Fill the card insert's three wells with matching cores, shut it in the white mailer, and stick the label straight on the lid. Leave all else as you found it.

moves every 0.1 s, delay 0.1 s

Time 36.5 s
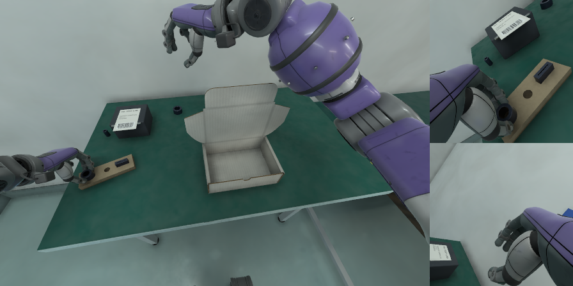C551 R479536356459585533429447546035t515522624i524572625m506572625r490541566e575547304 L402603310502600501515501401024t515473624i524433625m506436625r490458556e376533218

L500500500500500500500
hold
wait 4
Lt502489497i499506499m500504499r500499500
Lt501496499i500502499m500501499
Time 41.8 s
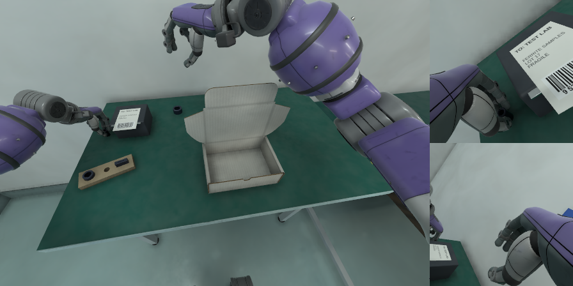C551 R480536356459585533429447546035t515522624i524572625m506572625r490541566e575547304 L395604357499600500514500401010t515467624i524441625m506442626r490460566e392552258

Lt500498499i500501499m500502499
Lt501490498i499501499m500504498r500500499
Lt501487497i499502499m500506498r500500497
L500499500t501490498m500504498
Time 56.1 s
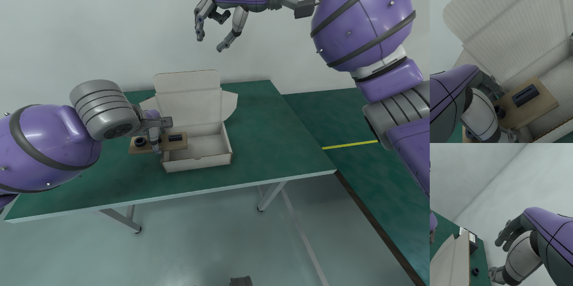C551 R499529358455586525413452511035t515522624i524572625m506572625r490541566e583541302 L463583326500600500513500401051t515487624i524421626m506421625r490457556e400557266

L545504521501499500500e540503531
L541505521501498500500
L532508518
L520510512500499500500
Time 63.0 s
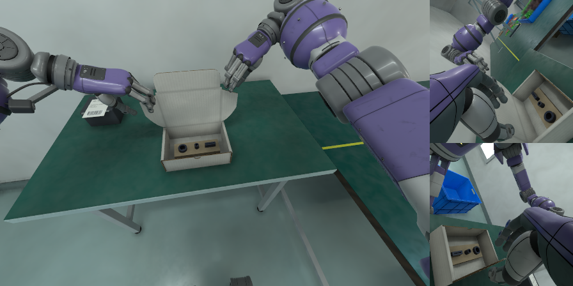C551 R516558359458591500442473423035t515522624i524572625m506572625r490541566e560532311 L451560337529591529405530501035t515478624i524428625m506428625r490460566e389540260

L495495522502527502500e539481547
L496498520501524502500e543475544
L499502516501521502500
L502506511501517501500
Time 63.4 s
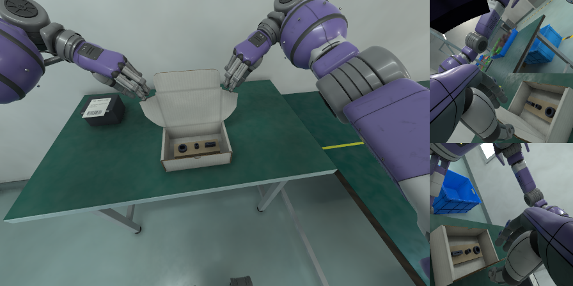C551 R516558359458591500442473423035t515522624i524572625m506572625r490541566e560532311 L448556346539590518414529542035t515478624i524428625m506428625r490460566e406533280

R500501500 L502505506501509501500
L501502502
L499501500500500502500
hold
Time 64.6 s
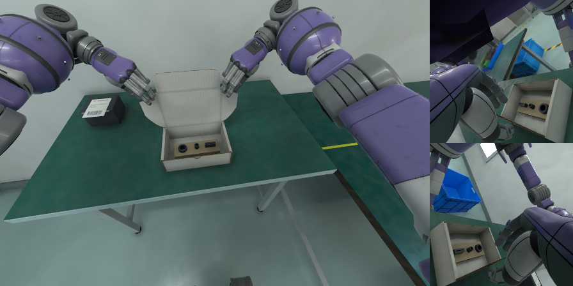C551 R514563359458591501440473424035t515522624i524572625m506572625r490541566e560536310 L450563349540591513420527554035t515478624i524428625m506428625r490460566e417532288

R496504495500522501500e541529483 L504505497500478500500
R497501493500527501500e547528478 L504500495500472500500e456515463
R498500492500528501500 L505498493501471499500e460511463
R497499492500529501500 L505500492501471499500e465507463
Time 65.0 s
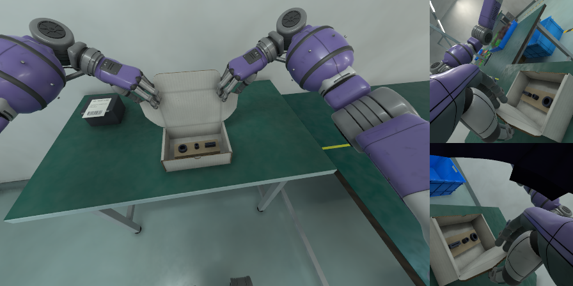C551 R512566358460591513421473444036t515521624i524572625m506572625r490541566e575547304 L452566349534591524408526530036t515479624i524428625m506428625r490460566e404539278

R496499491500529501500 L506500493500471499500
R495500490500529501500 L508500493500471499500t502498500
R494500491500529501500t502502500 L509500493500471500500
R491500491500528500500t503503500 L510500494500472500500t503497500m500499501
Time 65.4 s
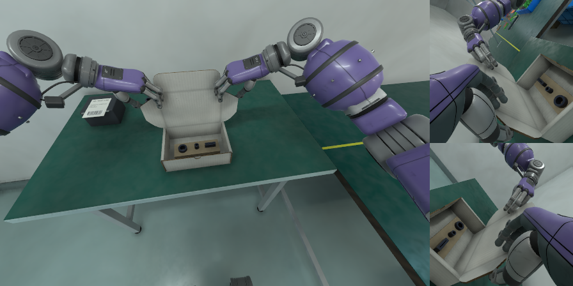C551 R511566355469591529405474482037t513520624i524572625m507571625r490541566e590553294 L454566346521591536404526489037t513480624i524428625m506429625r490460566e391541263

R489499491500528500500 L512499495500472499500
R486500491499527501500m500502500r500500501 L516499496500472499500t504496500
R481500491500527501500t504503500 L521500497501473499500
R478500493500520500500t504503500m500502500 L523499500501480500500t504496500r500500501
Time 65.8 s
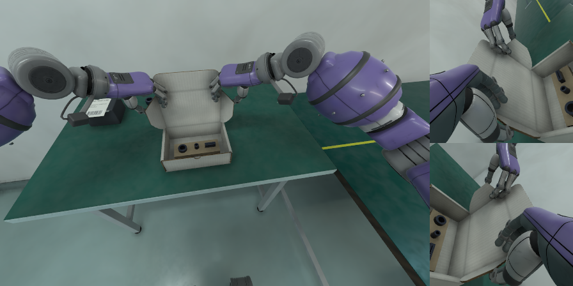C551 R508566352483591539406473522036t513521624i524572625m506571625r490540565e596554290 L458566344505591541417526451036t513480624i524428625m507429626r490460565e387537258

R478499495500510500500t504503500m500503501 L521499503500489500500t504497500m500499500
R484494495499508502500t504501500i500502500m499505501 L511496499497495497500t504499500i500499501m500497500
R492486491499511505500t503503500i500499500m500502501 L496491492492497494500t504497499i500500501m500499499
R495475488499517508500t500502500i500495500m500495500 L480486487488497490500t502503499i500495500m500495499e487486484
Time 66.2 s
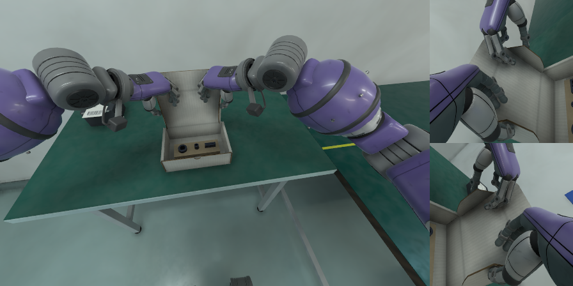C551 R500565349490591541414472542038t515520625i524572625m506573625r490540566e589556293 L465566343498591541429527435037t516479625i524427625m507427626r490460566e390539263

R495466488497522510500i500495500m500494500 L470484485484496486500t501511500i500490500m500490500
R491461494496526511500i500495500m500494500 L461487496483496484500t499514500i500489499m500489500
R487459502494528512500t499503500i500499500m500499500 L456495513484497483500t498510500
R485467509494526511500t501520495i499492498m500492497r500500498 L461502524486498483500t498504500
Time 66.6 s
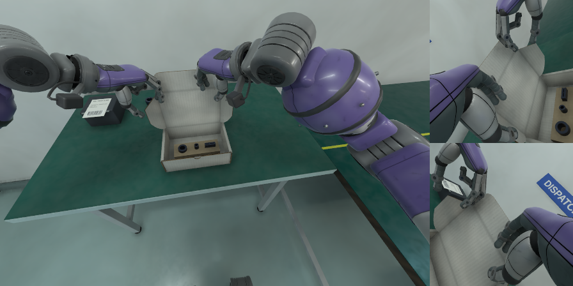C551 R498552345490590542435462566031t516522625i524568625m506569626r490540566e582556298 L454560339514597521437525426053t518487624i524419626m507418625r490460566e385534256

R486479511495522508500t500503500i500498500m500497500r499500500 L472504525487499484500t498501500i500499500
R487490512496518506500t500505499i499497500m500497499r499500500 L491505521487501486500
R487496513497516506500t501512496i499493498m500493498r500500498 L509506518487503487500
R488500514498515506500t499498501i500502501m500501501r501500500 L519506514488504489500
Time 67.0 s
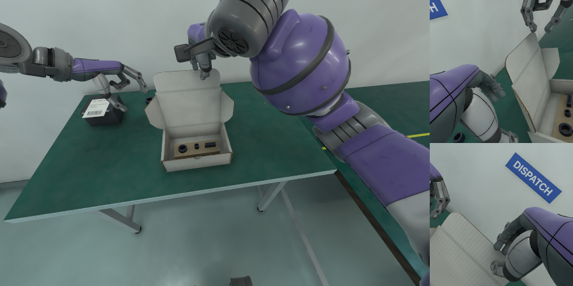C551 R492542349491592538466461586019t516531624i524564625m506564625r489540566e565552305 L444561347536593502444524421061t515491624i524416625m507415625r490460566e388537260

R489501513498513505500 L520505511490504491500
R492500508498509503500t499490503m500505502 L515503506494502494500
Ri500502500r500500501 L508502502497501497500
L501500500
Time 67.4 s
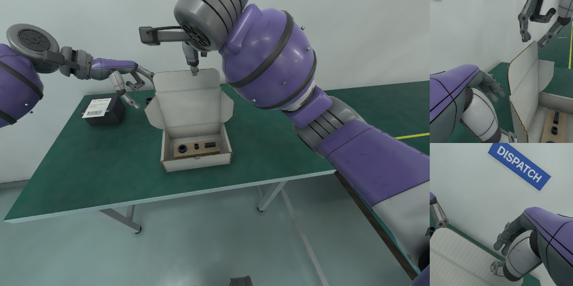C551 R487542354491593536485463592020t515530624i524565626m506565626r490540565e555551307 L452563351549586486442520421061t515491624i524416625m507415625r490460566e396540270

hold
Rt500502500i500499500m500499500
R500504502i500497500m500498500
R500510504498500500500t501512497i500495499m500494498r500500499
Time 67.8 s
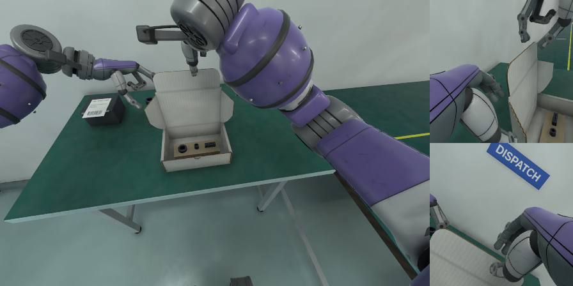C551 R487542354491593536486463592022t515529624i523565625m506565626r490540566e555551307 L452563352549586486442520421061t515491624i524416625m507415625r490460566e396540270

R499513505t500503500i500497500m500497500r499500500
R499513504498500500500t500507498i500496499m500496499e503503499
R499509503498500500500t501516494i499491497m499492497r500500498
Rt500501500i500499500m500498500r501500500 L500500500
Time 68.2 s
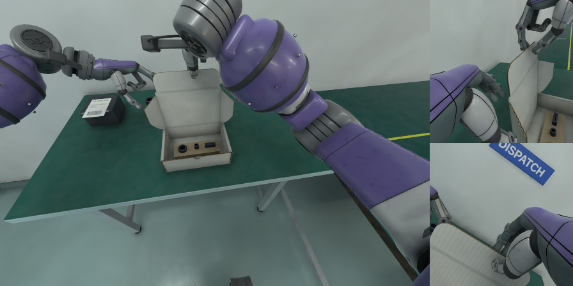C551 R487546356491594534486465593011t515535624i523561625m506561625r490540566e556553306 L452563352549586486442520421061t515491624i524416625m507415625r490460566e396540270

Rt501507498i499496499m500496499r500500498
R500500500t501503499i500498499m500498499r500500497
Rt502515493i499492497m500492496
Rt504527485i498486494m499487492r500500497
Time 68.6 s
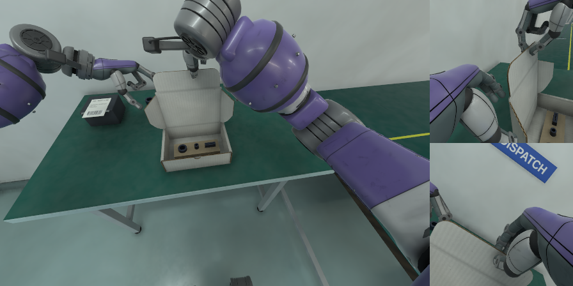C551 R487547356491594533486466593000t516542622i523557624m506557624r490540564e556553307 L452563352549586486442520421061t515491624i524416625m507415625r490460566e396540270

Rt504529483i497485493m499485492r500500497
Rt504529483i497484493m499484491
Ri497483493r500501497
Rr500501497
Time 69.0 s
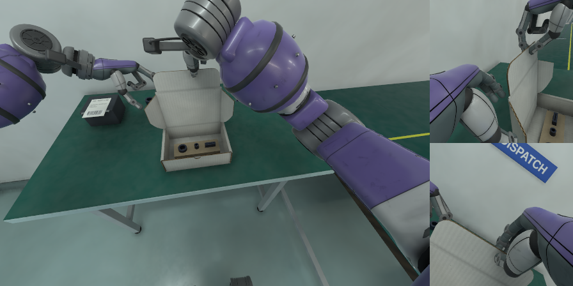C551 R487547356491594533486466593000t515544621i523556624m503556623r490540560e556553306 L452563352549586486442520421061t515491624i524416625m507415625r490460566e396540270

Rt505529483m503484491
Rr500501498
R501502496505500501500
R501505491513500502500
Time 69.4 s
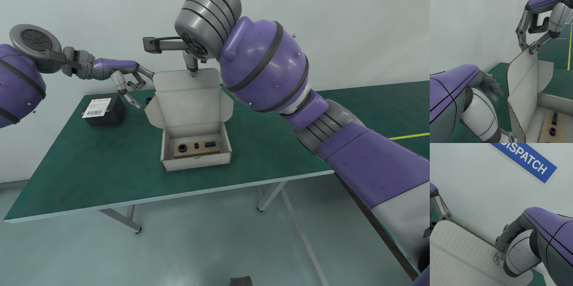C551 R487547356491594534486465593000t517544621i524555624m509555623r490542557e556553306 L452563352549586486442520421061t515491624i524416625m507415625r490460566e396540270

R502507487519501503500
R502510485523501503500
R502512486525500503500
R502513488526500504500e522523482
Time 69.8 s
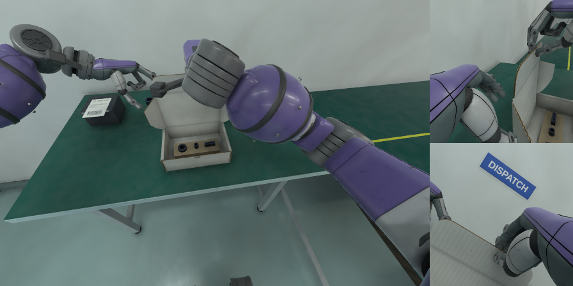C551 R488548351488579560489439578000t517545620i524556624m510556624r490542556e562560303 L452563352549586486442520421061t515491624i524416625m507415625r490460566e396540270

R501514489526500504500t502527485i496482491r500501500e520521481
R501516490527500504500e518522479
R501517492526500503500t502525486i494480490m495481489e514521480
R500518492526500503500e511518482
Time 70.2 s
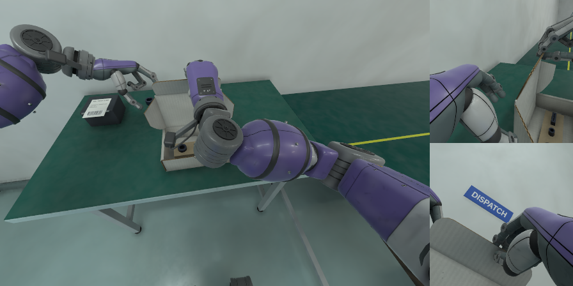C551 R488551347484549586494413548000t518546620i530557625m510557624r490543556e570569295 L452563352549586486442520421061t515491624i524416625m507415625r490460566e396540270

R500519493526500503500
R501519495524500503500t503523487i493479490m499479488
R501520495519499502500
R501521495510499501500
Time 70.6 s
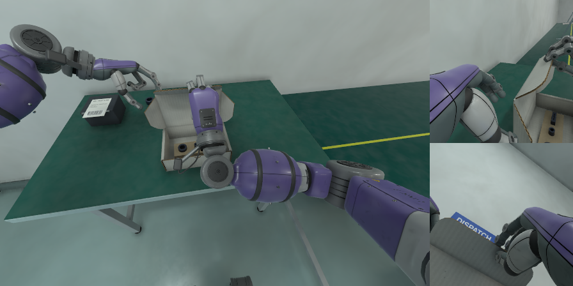C551 R489555344482513598499401513000t516547620i528557625m505558625r490543556e573576288 L452563352549586486442520421061t515491624i524416625m507415625r490460566e396540270

R500520497499500499500
R500517498489500498500t502524487i490480490m500482489
R500515499481500497500t501513494i494490496m500492496e503500498
R500514500478500496500t501502499i501501501m500501501e502498501
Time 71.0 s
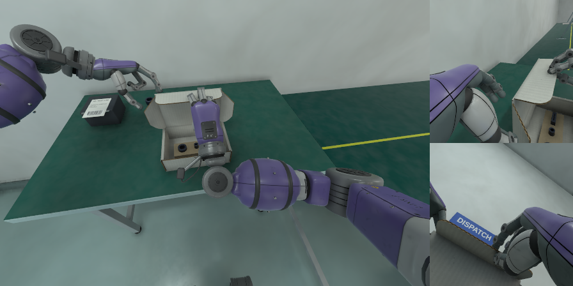C551 R489561342481517597498402517000t516543622i526555624m504556624r490543556e574578285 L452563352549586486442520421061t515491624i524416625m507415625r490460566e396540270

R500514501477500495500t501502498i503502500m501501500e501498502
R499515503477500495500t501503498i502503500m500501500e499498503
R499514504479500496500t500503498i501501499m500499499e497497504
R499513505483500497500i500500499
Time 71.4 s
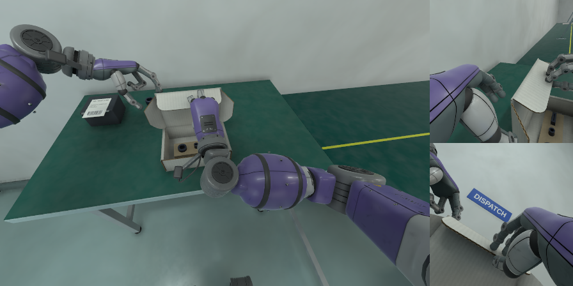C551 R489566342484547587493412546006t517541622i529559625m505564626r490543556e574578286 L452563352549586486442520421061t515491624i524416625m507415625r490460566e396540270

R500506500486500498500t499492501i499507500m501502498r500499503
R501495492488500499500t499483503i498512501m501510499r500499505
R503484490489496499500t499477503i497516501m501519499r500499505
R504477493488491499500t499480502i498514501m501520500r500499505
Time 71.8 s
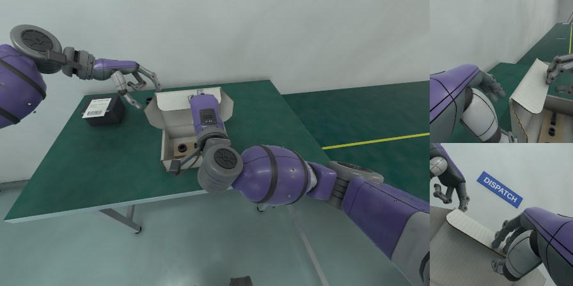C551 R489567340484563576491423563022t516532623i528567625m506569624r490542560e572577287 L452563352549586486442520421061t515491624i524416625m507415625r490460566e396540270

R505472500486486499500m501517499r500499505e519471515
R505468507486481499500t499498500i497502500m500499501r500499504e528461516
R507467511485478499500t500497500i497502500m500496501
R510467513483477500500t500493500i498506500m500498501
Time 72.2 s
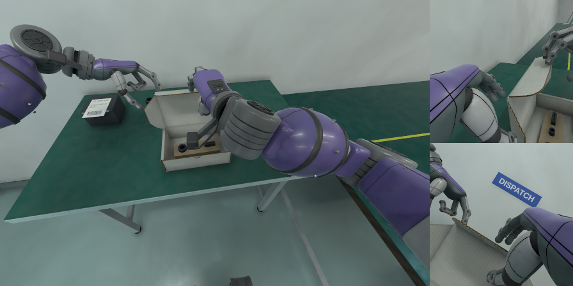C551 R491555340471577557474436572049t515517624i525578626m507584624r490541565e580566293 L452563352549586486442520421061t515491624i524416625m507415625r490460566e396540270

R519475518482479500500
R530488526482483499500t500494500
R537497530482486498500
R538501530483488497500
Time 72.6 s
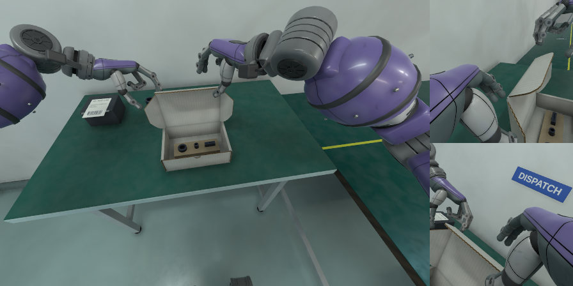C551 R500548348461588525452457576059t515510624i524584626m507584625r490541566e594548293 L452563352549586486442520421061t515491624i524416625m507415625r490460566e396540270

R531503525486491498500
R524503519489494498500
R514502510494496499500
hold
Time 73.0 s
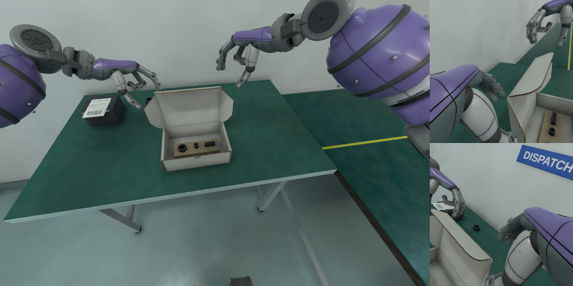C551 R512548356461592504441473576060t515509624i524584626m507584625r490541566e598542292 L452563352549586486442520421061t515491624i524416625m507415625r490460566e396540270

hold
hold
R500501500
hold
hold
